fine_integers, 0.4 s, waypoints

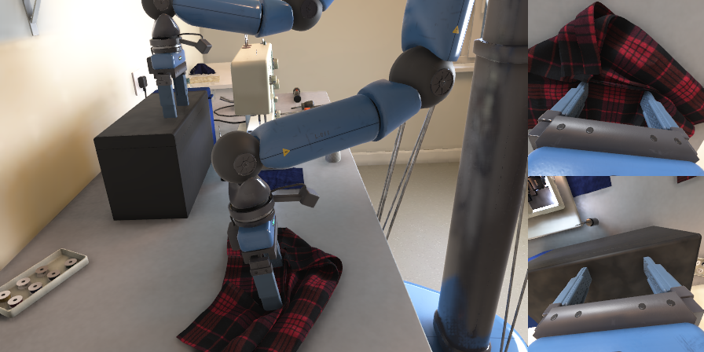R 606 1 218, 0 0 -100, 0 100 0, 94. L 368 370 15, -17 -1 -98, -3 100 0, 94. Camera 312 901 449, 10 -90 -42, -99 -8 -6
60579,105,21806,0,-31410,-4,9400,36845,36953,1534,469,-29675,48,9400

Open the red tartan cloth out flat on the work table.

60590,163,21781,1,-31414,3,9400,26998,35509,1347,440,-27934,80,9400
